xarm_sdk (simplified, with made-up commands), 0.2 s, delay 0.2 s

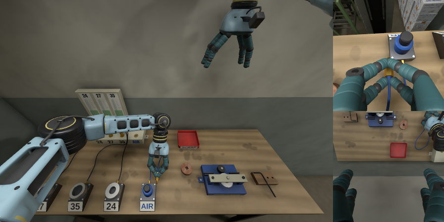R 532 -205 457, 0 0 -100, 0 100 0, 112, tips 19 -66 131, 19 66 131, -19 66 131, -19 -66 131. L 330 34 70, -60 7 -79, 9 100 2, 0, tips 19 4 130, 19 -6 131, -19 -7 131, -19 10 131. Base. Camera 139 -2 580, 75 -1 -66, -1 -100 0
right.set_servo_cartesian([532.2, -204.9, 457.0, 180.0, -0.1, -179.9])
right.set_gripper_position(850)
right.move_thumb(18.6, -65.8, 131.2)
right.move_index(18.6, 65.7, 131.2)
right.move_middle(-18.6, 65.7, 131.2)
right.move_ring(-18.6, -65.7, 131.2)
left.set_servo_cartesian([329.5, 33.8, 69.6, 178.9, -37.4, 175.3])
left.set_gripper_position(0)
left.move_thumb(18.7, 4.0, 130.2)
left.move_index(18.6, -5.7, 130.8)
left.move_middle(-18.6, -7.2, 130.8)
left.move_ring(-18.6, 10.0, 131.0)
base.move(0.0, 0.0, 0.0)

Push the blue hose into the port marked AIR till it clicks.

left.set_servo_cartesian([379.5, 60.8, 91.1, 180.4, -18.8, 170.8])
left.move_thumb(18.7, -15.8, 118.3)
left.move_index(18.6, 24.3, 110.8)
left.move_middle(-18.6, 22.7, 110.8)
left.move_ring(-18.6, -20.7, 112.0)
